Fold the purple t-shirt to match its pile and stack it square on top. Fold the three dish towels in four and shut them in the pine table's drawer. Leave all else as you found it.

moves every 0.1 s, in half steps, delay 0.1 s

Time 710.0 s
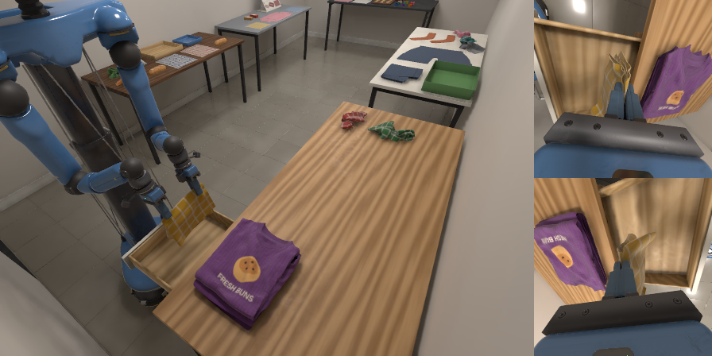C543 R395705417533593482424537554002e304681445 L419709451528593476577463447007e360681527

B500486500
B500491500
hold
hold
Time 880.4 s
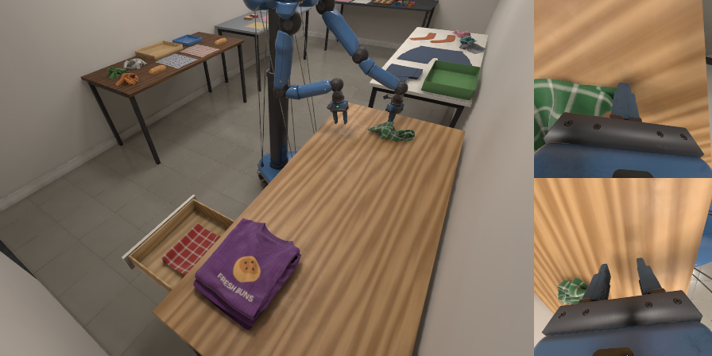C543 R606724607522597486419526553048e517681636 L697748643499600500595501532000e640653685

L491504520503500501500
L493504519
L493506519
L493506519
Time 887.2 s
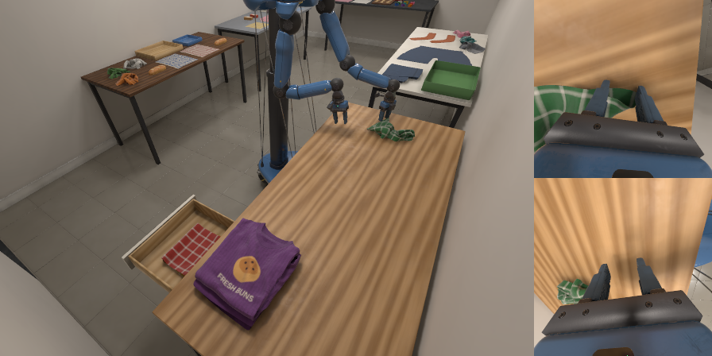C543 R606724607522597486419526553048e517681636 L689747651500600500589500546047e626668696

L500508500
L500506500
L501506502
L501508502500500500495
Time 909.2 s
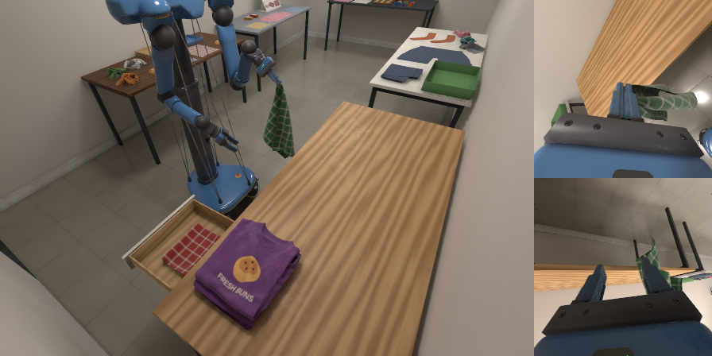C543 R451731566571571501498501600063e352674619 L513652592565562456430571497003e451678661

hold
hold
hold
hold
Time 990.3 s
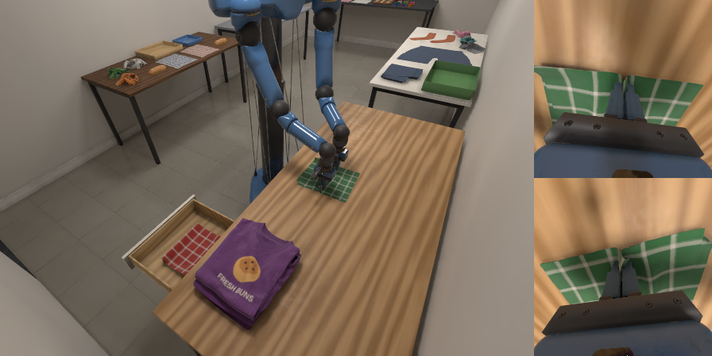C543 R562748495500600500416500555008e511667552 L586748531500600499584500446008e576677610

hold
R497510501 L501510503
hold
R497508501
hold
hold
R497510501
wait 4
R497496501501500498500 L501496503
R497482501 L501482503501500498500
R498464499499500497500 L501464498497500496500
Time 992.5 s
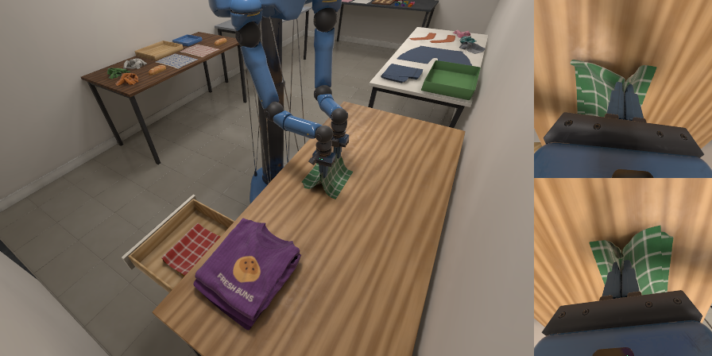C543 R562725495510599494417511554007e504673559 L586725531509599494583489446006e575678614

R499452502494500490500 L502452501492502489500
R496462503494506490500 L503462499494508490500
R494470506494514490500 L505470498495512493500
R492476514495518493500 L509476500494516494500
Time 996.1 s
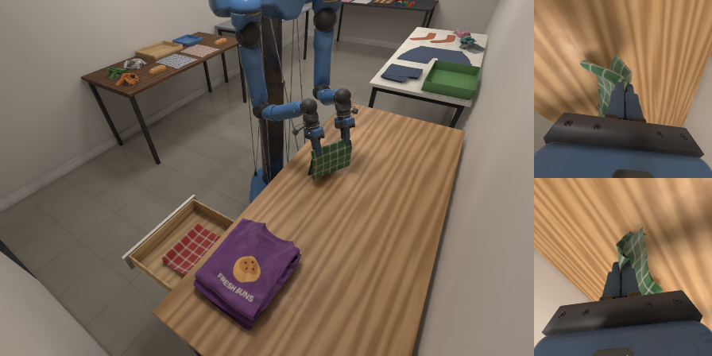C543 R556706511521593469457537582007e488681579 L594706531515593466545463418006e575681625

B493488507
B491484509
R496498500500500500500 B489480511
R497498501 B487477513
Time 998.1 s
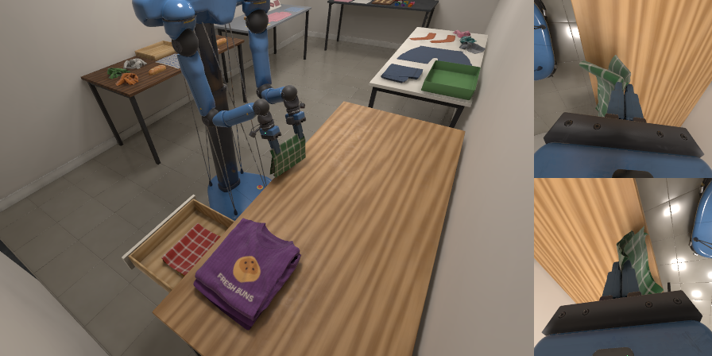C543 R505706517529593477435537566007e421681563 L535706548524593472566463435006e490681632

B477457524
B478458524
B478460523
B479462521
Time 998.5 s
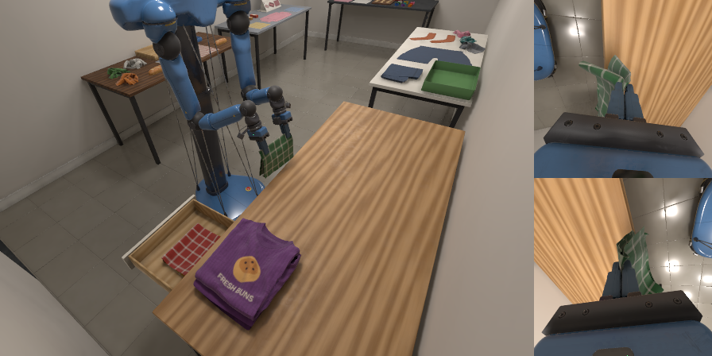C543 R491706516531593479430537561007e404681555 L519706549526593474571463440006e468681629

B481465520
B483467519
B484471517
B486474514
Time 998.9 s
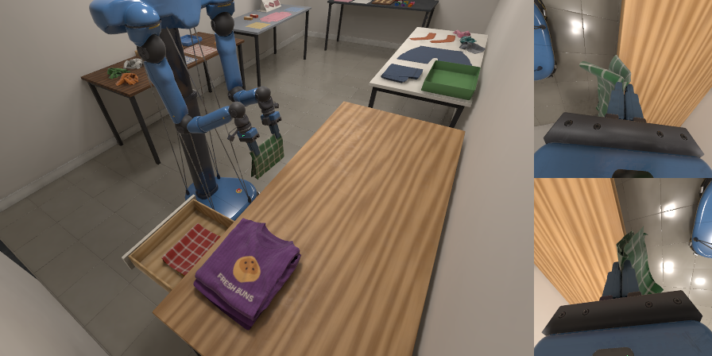C543 R480706515532593481426537556007e391681548 L506706549528593475575463445006e450681626

B488477512
B489481511
B491485509
B494489507
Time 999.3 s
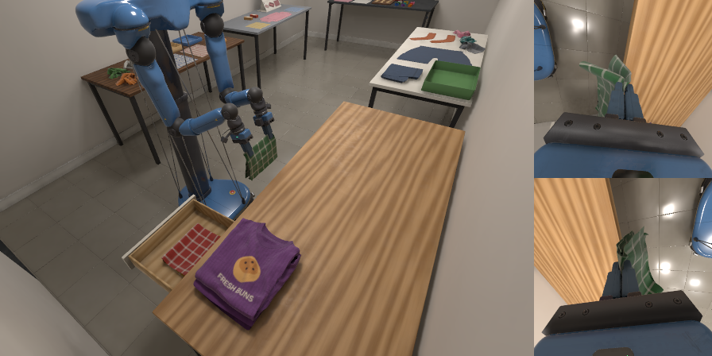C543 R473706513533593482424537553007e382681543 L498706549529593477577463448006e438681623

B496492505
hold
B499497500
B500494500
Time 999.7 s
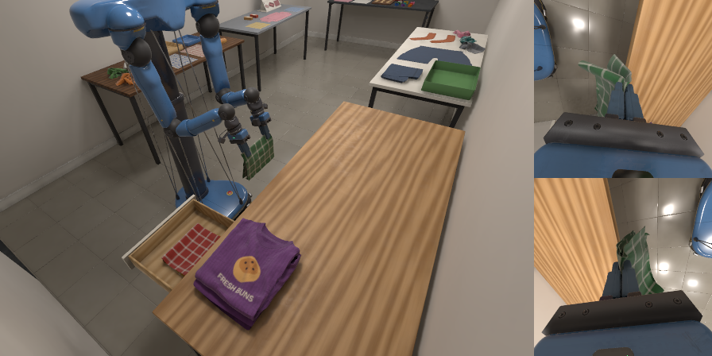C543 R471706513533593483423537552007e379681541 L495706549529593477578463449006e434681622

B500487500
B500480500
B500473499
B500467499
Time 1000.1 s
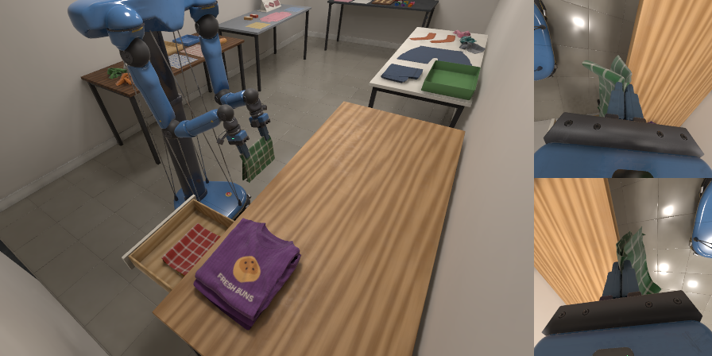C543 R468706508533593482423537552007e375681534 L492706544529593477578463449006e429681615

B500462499
B500458500
B500454500
B500450499
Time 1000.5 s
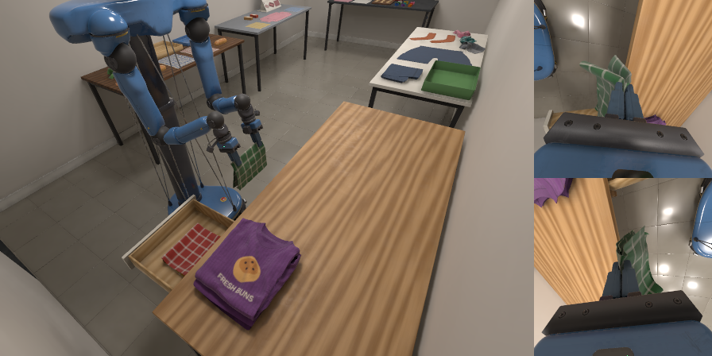C543 R457706493533593483423537552007e364681519 L482706528529593477578463449006e419681600

B500447499
B500444499
B500442499
B500440499
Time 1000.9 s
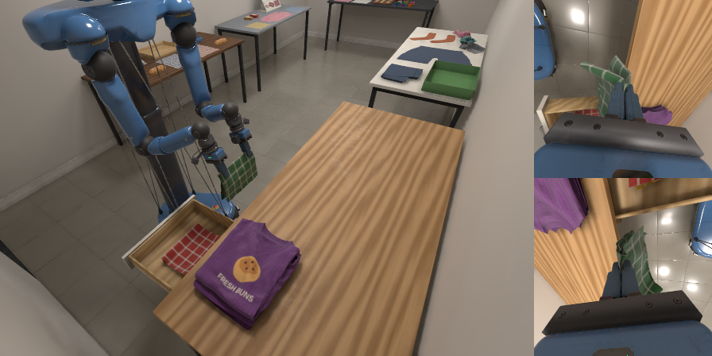C543 R444706472533593483423537553007e350681498 L468706508529593477578463449006e405681579

B500440499
B500440499
B500441499
B500443500
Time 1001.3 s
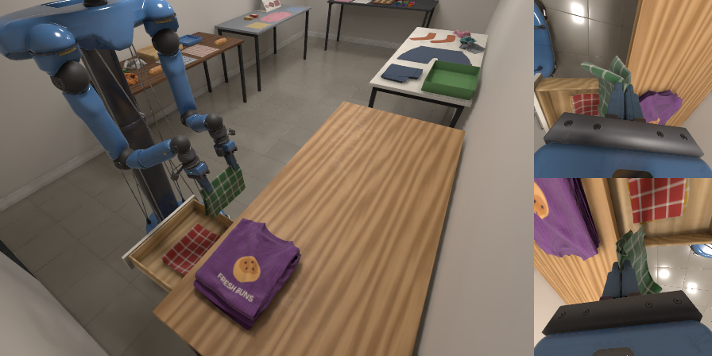C543 R430706452533593483424537553007e339681481 L454706488529593477577463449006e394681562

B500445500
B500448499
B499452499
B499456499
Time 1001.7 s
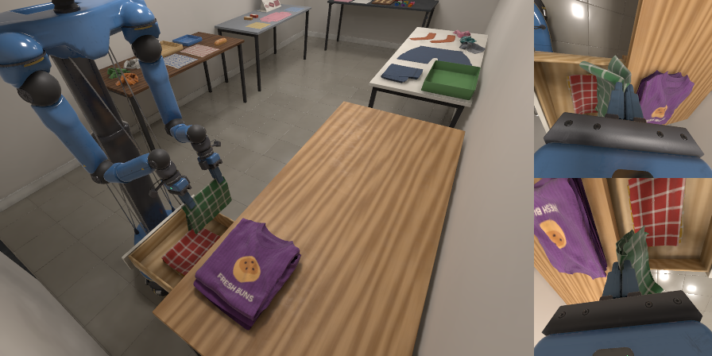C543 R416706431533593483424537553007e325681460 L440706467529593477577463448006e380681541

B500461499
B501466499
B500471500
B500477500
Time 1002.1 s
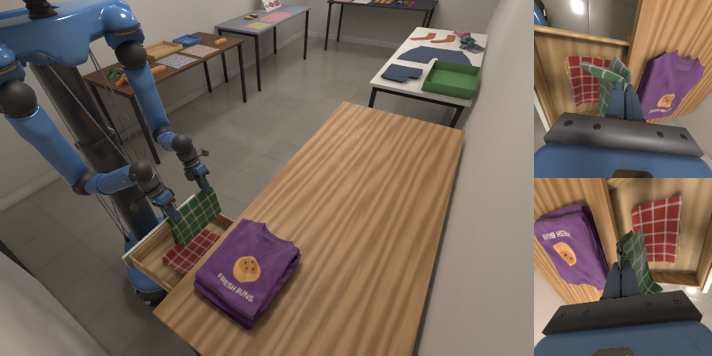C543 R404706415533593483424537553007e313681443 L429706450529593477577463448006e368681523

B500484500
B500490500
hold
hold
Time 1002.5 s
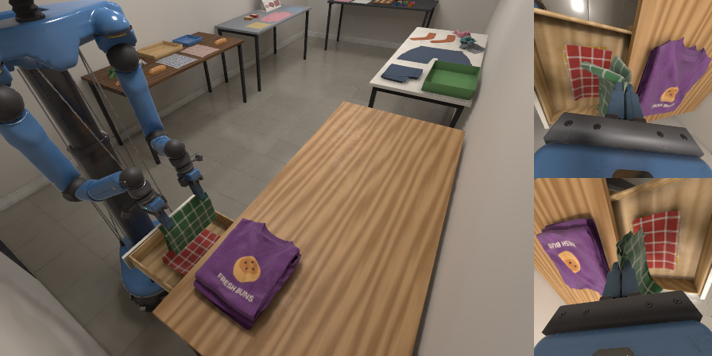C543 R401706409533593483424537553007e310681439 L425706445529593477577463448006e365681519

hold
hold
hold
hold
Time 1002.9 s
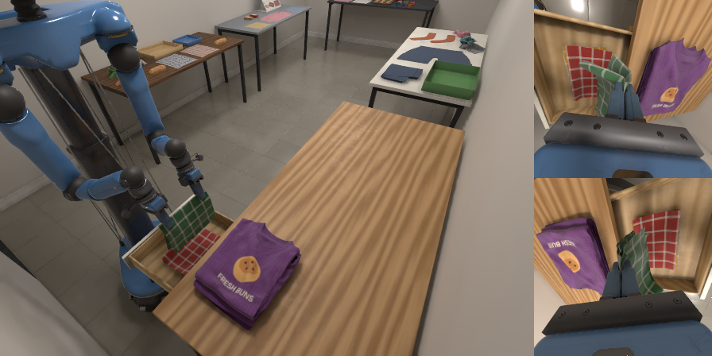C543 R401706410533593482424537553007e310681439 L426706446529593477577463448006e365681519

hold
hold
hold
hold
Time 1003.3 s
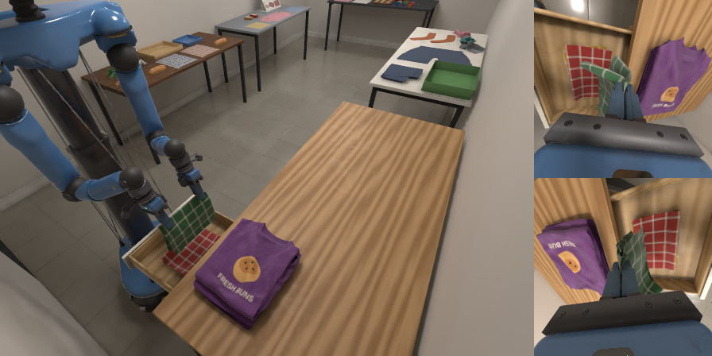C543 R401706410533593482424537553007e310681439 L425706445529593477577463448006e365681519

hold
R501506497501500502500 L501506497503504501500
R503514493502500503500 L501514494504508502500
R506520491503500505500 L504520492505510504500
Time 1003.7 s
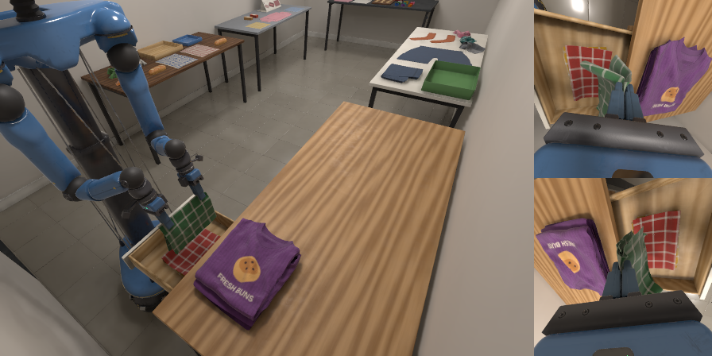C543 R401707409532593483423536553007e311681439 L426707445528593477576464446006e366681519

R508524490503498505500 L506524491508514504500
R508528487503498505500 L505526489508516504500
R508528487503500505500 L503528491508516504500
R507526488505500507500 L503526491508514504500
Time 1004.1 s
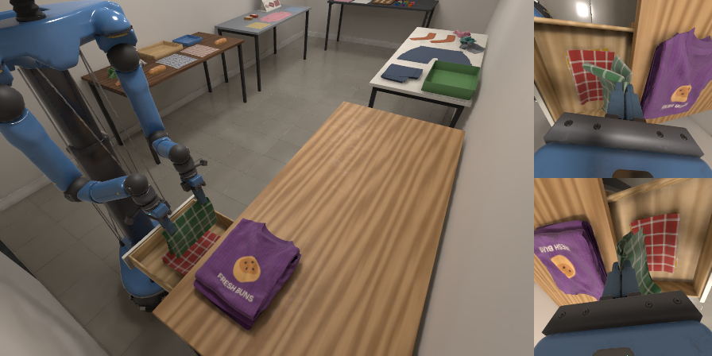C543 R403713407528595486422531554007e313680437 L427713443522595480571470436006e368680516

R507526488503498508500 L505526489508514504500
R507526488502498506500 L506528491508516504500
R507528488503500505500 L506526491507516503500
R509528489505500507500 L504526492507514503500
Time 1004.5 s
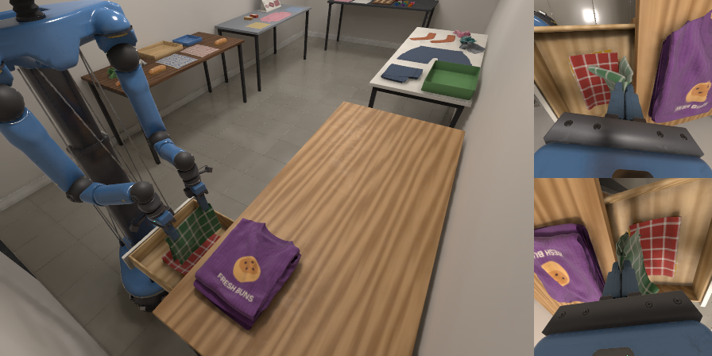C543 R404718405524596488420527553007e316679436 L428719441517597483565476428006e370679513

R508526490505500507500 L504526492508514504500
R504520492 L504520492507512503500
R503512493501500502500 L502512496504508502500
hold
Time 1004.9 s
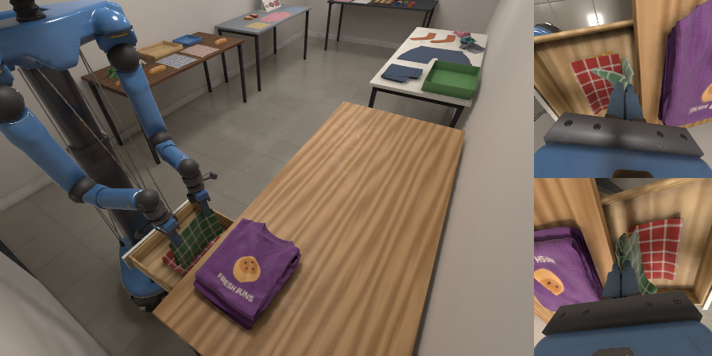C543 R406724402520598491419522554007e320678434 L429724439513598487557481420006e373678510

R499500498 L500500500
hold
hold
hold
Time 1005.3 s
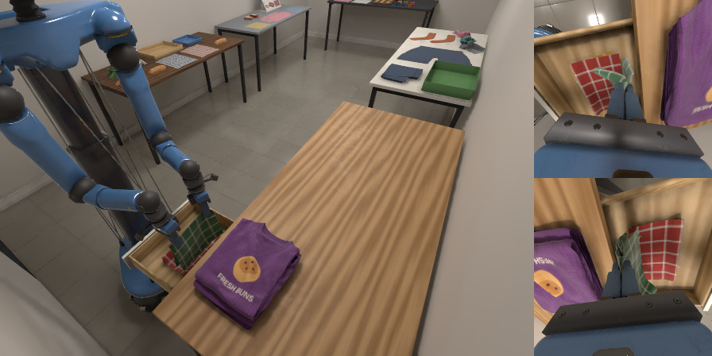C543 R406725402520598491419521554007e320678434 L429725439513598487556482419006e373678509

hold
hold
hold
hold
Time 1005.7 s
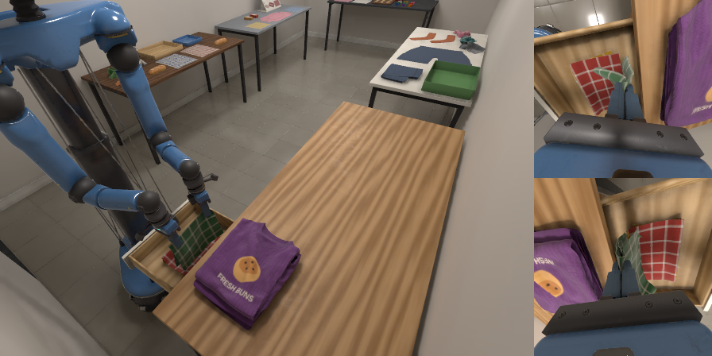C543 R406725402520598491419521554007e320678434 L429725439513598487556482419006e373678509

hold
hold
hold
hold
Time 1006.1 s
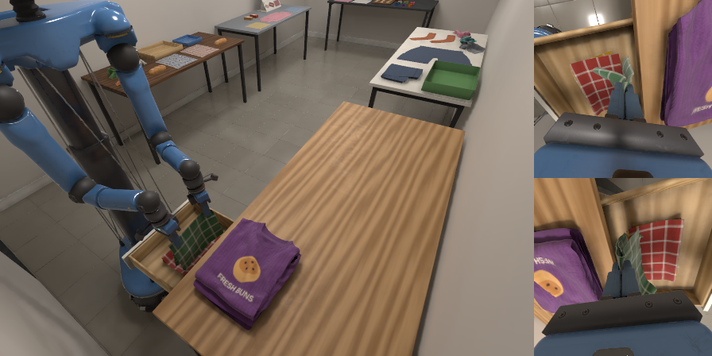C543 R406725402520598491419521554007e320678434 L429725439513598487556482419006e373678509

hold
hold
hold
hold
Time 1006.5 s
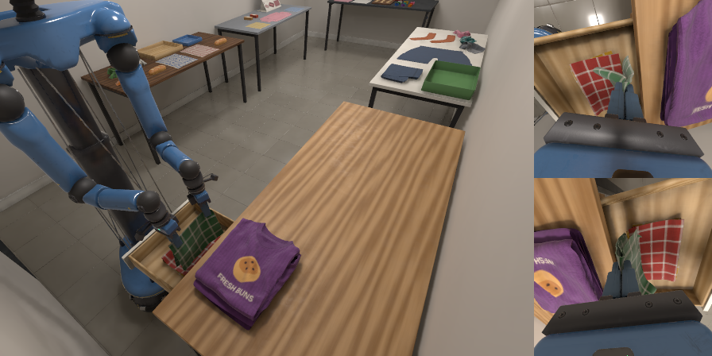C543 R406725402520598491419521554007e320678434 L429725439513598487556482419006e373678509

hold
hold
hold
R508504494501498502500 L508504494
R517510489 L518512488
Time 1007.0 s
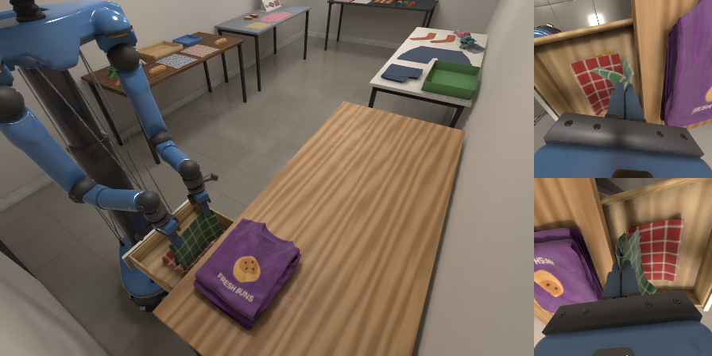C543 R407725401519598492418521554007e321678433 L430725438513598487556482419006e374677509

R521518485502500503500 L524520486501498502500
R521524485 L524526486501496502500
R517528489501500502500 L517530489500496500500
R505532494 L508532494498494497500
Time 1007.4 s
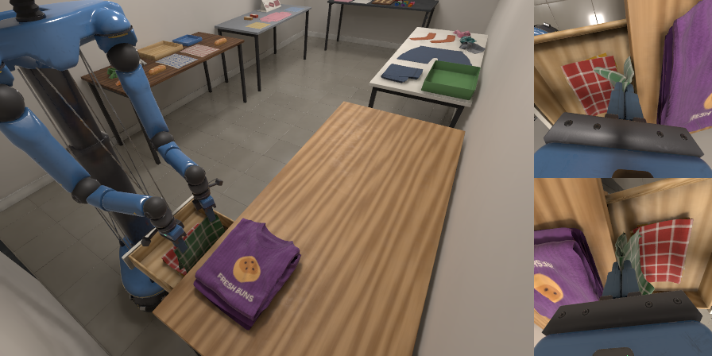C543 R411730399517598493418519554007e325676431 L434730435512599488558483420006e377676505

R499532498498500497500 L502532499497494495500
R495530503494500492500 L495530503493494493500
R485522510493500490500 L483522511492492491500
R472516516492500488500 L474516518490492490500
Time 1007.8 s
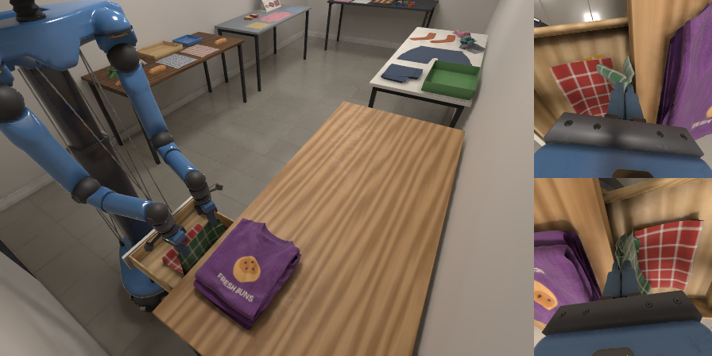C543 R411737399521597491419522554007e325677432 L434737435517597485561478424006e376676506

R468512520492500488500 L469514521490494490500
R467512523493500490500 L467512523492494491500
R469514521494500492500 L469514521493492493500
R471518518494500492500 L472516519494492495500
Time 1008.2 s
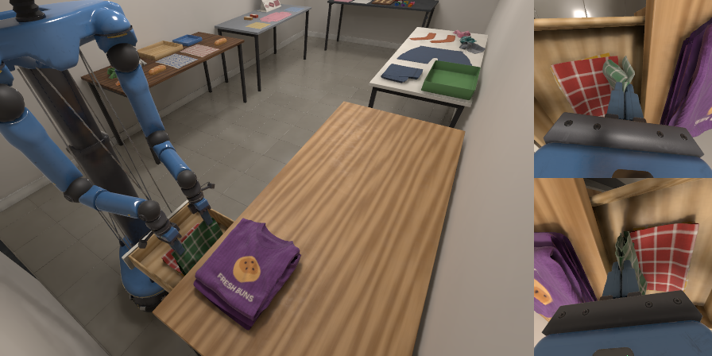C543 R403740404529595485421533552007e310681438 L426741440525594479564467430006e366681518

R472518516494500492500 L474518518494492495500
R474518518495500493500 L474520518493492493500
R474520518497500495500 L474522518492492496500
R472522516497500495500 L474522518493492497500
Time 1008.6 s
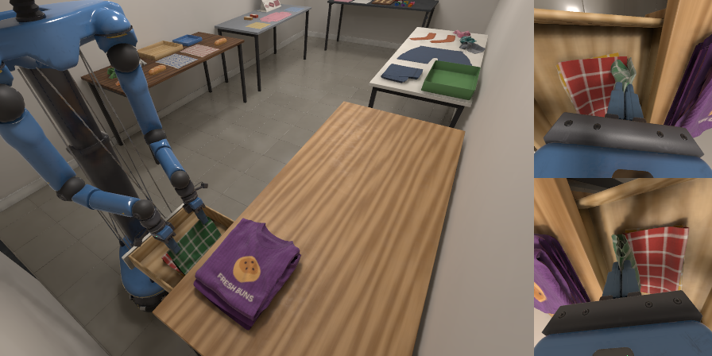C543 R398744407533592482423538551007e303682440 L421745444530592476566462435006e361682524

R472526516497500495500 L475522517493492497500
R475526517497500495500 L475526517494492499500
R477526516497500495500 L477528516494492499500
R477528513498500497500 L477528516494492499500
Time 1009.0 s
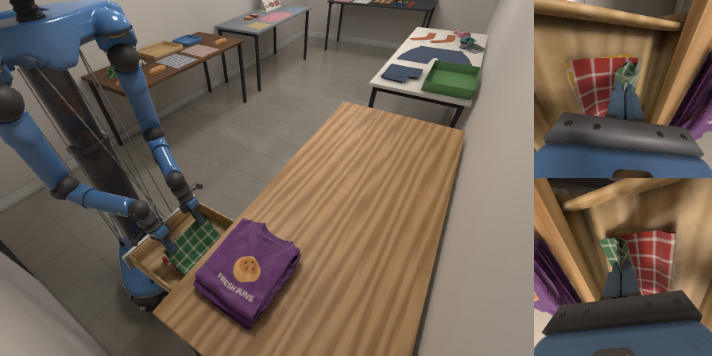C543 R392750411537591479424542550007e295682443 L415750447533591474569458441006e357682530

R477528513499500496500 L477528516496492498500
R479528515 L479528515497492499500
R479530515499500498500 L479530515496494501500
R477532513 L479530515496494501500
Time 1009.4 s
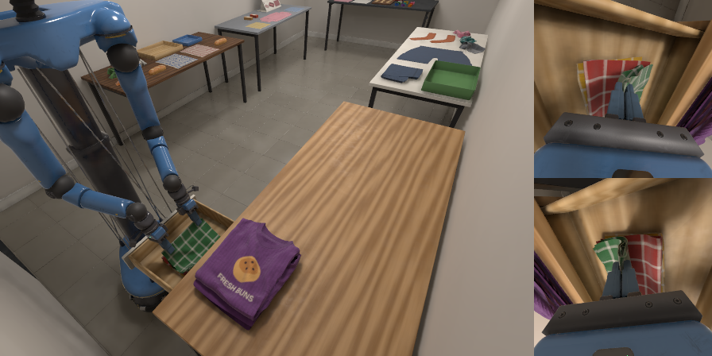C543 R387756414539589479425545549007e290682444 L410757451535590473573456447006e355682534

R479530512 L480530514497494502500
R480528514501500502500 L480532514499496503500
R485520510 L485526510499498503500
R489514505501500502500 L490518507499498503500
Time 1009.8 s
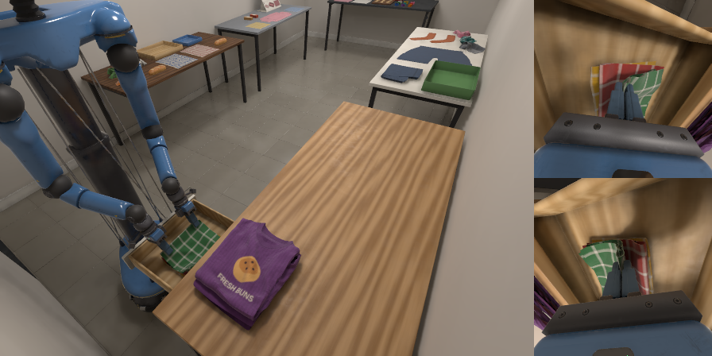C543 R382763417539590479425544550007e287682444 L406764454535590473575456451006e354682537

hold
R500502500
hold
hold
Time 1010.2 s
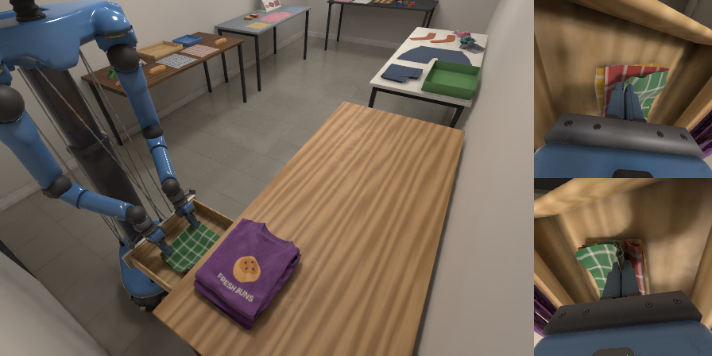C543 R382764417538590479425544550007e287682444 L405765454535590473576456451006e354682537

hold
hold
hold
R500498500500500500507 L500500500500500500508
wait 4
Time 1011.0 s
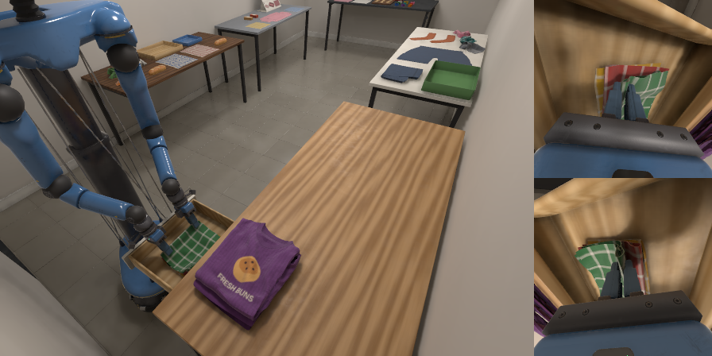C543 R382764417538590479425543550014e287682444 L405765454534590473576456451014e354682537

hold
R500500500
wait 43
R500500500500500500508 L500500500500500500508
hold
hold
hold
hold
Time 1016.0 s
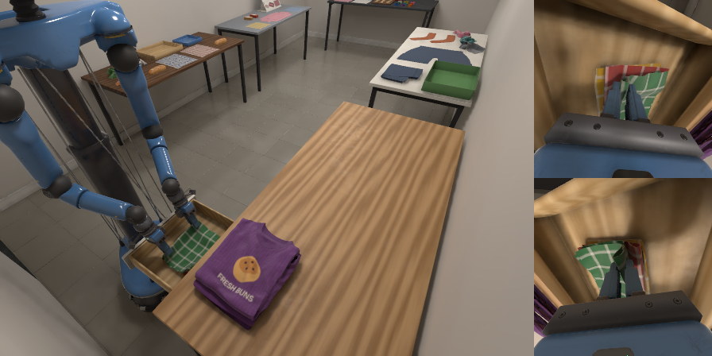C543 R382764417538590479425544550020e287682444 L405766454534590473576456451022e354682537

hold
R500498500500500500506 L500500500500500500506
hold
hold
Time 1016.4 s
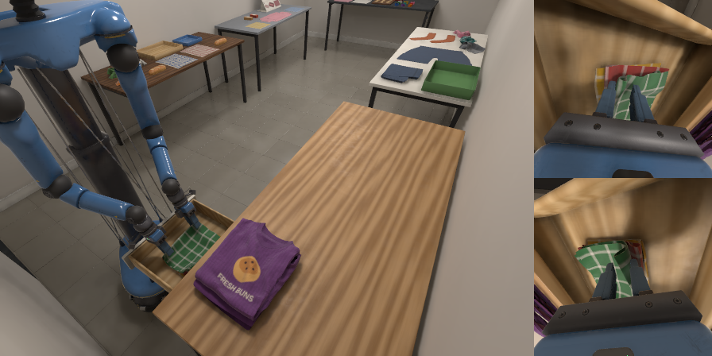C543 R382764417538590479425544550028e287682444 L405766454534590473576456451028e354682537

hold
R497500502502500503500 L498496501502500503500
R495500503505500507503 L497494502506500508500
R495498506507500510500 L495494503508500512503
R492498506509500513500 L492494506511500512504
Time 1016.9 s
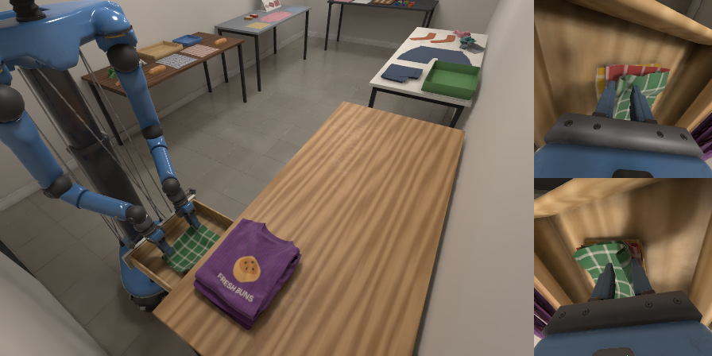C543 R381764418535592481423540551031e288682444 L405765454531592476577461450028e354682536

R488498508510500515500 L490494507509500513500
R487500509509500516500 L488496508510500515500
R483500511507500514500 L485498510510500515500
R480498514509500513503 L482498512509500513500
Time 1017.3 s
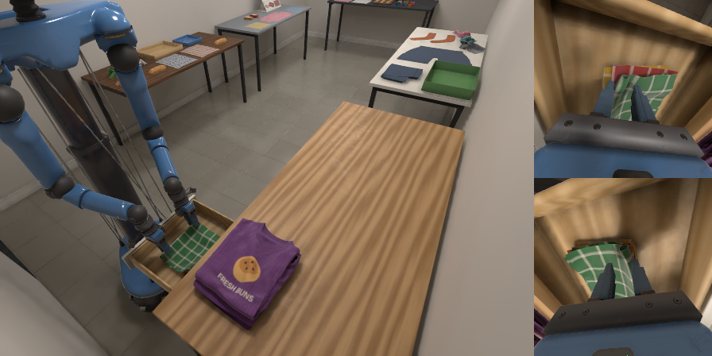C543 R379764419526596487420529553031e290682444 L403764456522596482580472448032e355682534

R479498515509500513500 L479498515509500513500
R479498515509500513504 L477498513508500512503
R480498514508500512500 L479498512507500510500
R483496511506500508500 L482496512506500508500
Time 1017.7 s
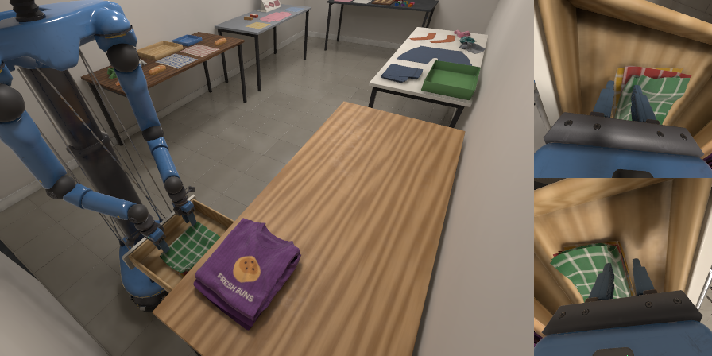C543 R374764423515599494418516555035e291682444 L398763459512599489583484446032e355682533

R485492510505500507500 L483492511505500507500
R485490510503500505500 L485490510505500507500
R487490509502500503500 L488490508
R492492506502500503500 L492492506501500502500
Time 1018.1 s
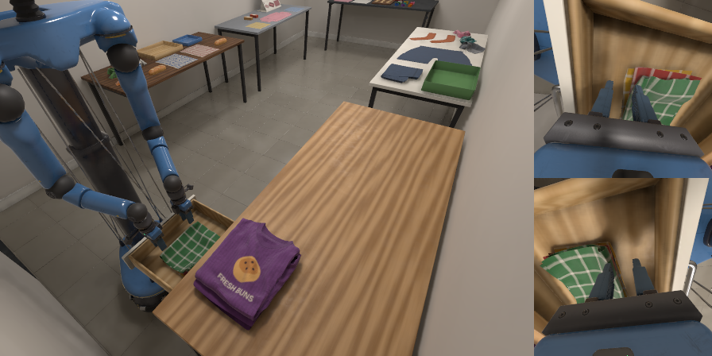C543 R370762425510599497417510555035e289682444 L394762461506600493583491446035e355682535

hold
hold
R500500500
hold
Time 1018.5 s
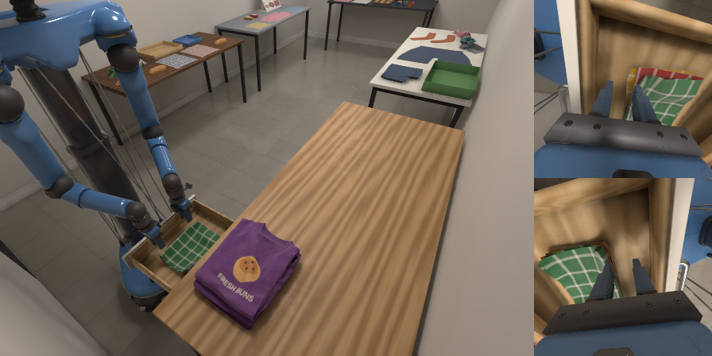C543 R370761426509600498417509555035e289682444 L393761462506600493583491446035e355682535

R500496500 L500496500
R499482498497500499500 L502482503
R498464494496500498500 L505464507499500498496
R495448489495500496500 L508448509499500496500
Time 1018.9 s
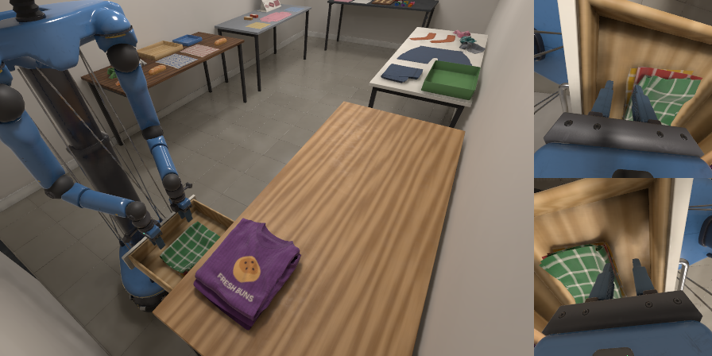C543 R370760425509600497417509555035e289682444 L394759462506600493583491446035e354682535

R493438483493500497500 L513438513500500493493
R494436477492500496500 L518438512499500491500
R494440473492500491497 L523444513497500492500
R493444466490500490500 L534450511496500491496
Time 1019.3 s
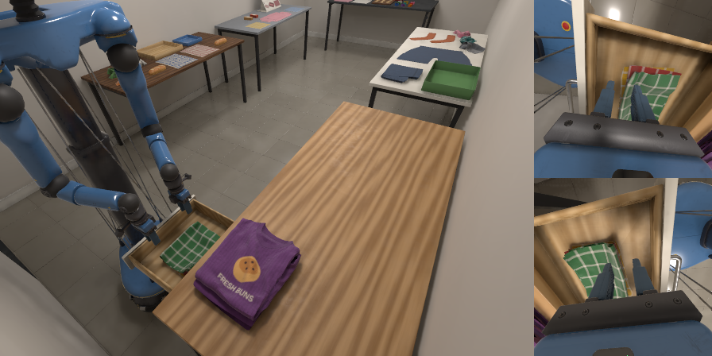C543 R369747422512599493417514554035e284681445 L397747465511599492583486446028e352682539

R493446458490500490500 L542452508496500491493
R495448450492500488500 L551456507494500492500
R495452447492500488500 L555460506494500492500
R496466455493500490500 L547472504497500492500
